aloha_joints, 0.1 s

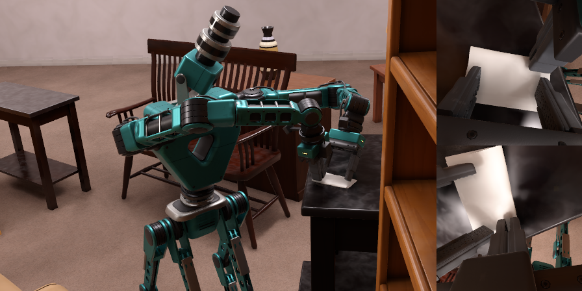R joints 116 -16 -111 54 -44 75 -138, 444 172 1058, -7 20 -98, 32 -92 -21, 4. L joints 86 68 -74 105 -67 71 -35, 464 221 1054, 20 -57 -79, -94 -33 0, 70. Torso joints 193. Camera 1497 -751 1751, -80 46 -39, 52 85 -8
[1.499, 1.184, -1.292, 1.837, -1.177, 1.235, -0.608, 0.74, 2.021, -0.277, -1.936, 0.943, -0.773, 1.316, -2.402, 0.05, 0.193]

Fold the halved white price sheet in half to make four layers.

[1.497, 1.183, -1.295, 1.834, -1.180, 1.236, -0.608, 0.74, 2.002, -0.287, -1.946, 0.937, -0.784, 1.311, -2.402, 0.08, 0.193]
